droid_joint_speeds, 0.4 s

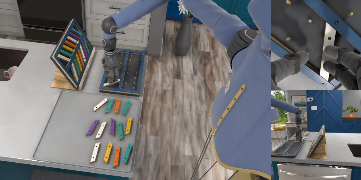R joints 101 59 -119 101 -70 2 3, 717 -481 978, -1 0 -100, -61 79 1, 27, tips 0 -25 177, 15 24 178, -15 24 179. Torso joints 843. Base. Camera 483 885 2149, 4 -74 -67, -99 -11 6

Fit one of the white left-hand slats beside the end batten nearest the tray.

[0.03, -0.16, 0.03, 0.17, -0.02, 0.00, 0.05, 0.83, 0.000, 0.000, 0.000, 0.000, -0.003, 0.000, 0.000, -0.003, -0.002, 0.001, 0.000, 0.000, 0.002]
